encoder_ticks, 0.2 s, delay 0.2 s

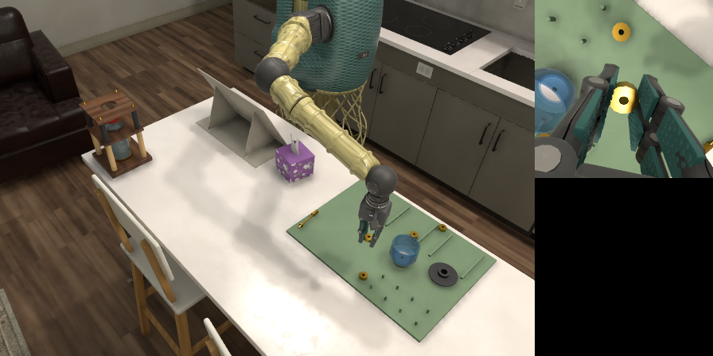R joints 104 48 58 66 108 74 -107, 897 -515 156, 1 1 -100, -86 -51 -1, 23. Torso joints 763. Base. Camera 1539 -1265 1250, -63 38 -67, 51 86 1
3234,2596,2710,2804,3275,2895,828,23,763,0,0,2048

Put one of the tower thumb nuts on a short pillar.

3328,2655,2730,2866,3264,2997,562,0,763,0,0,2048
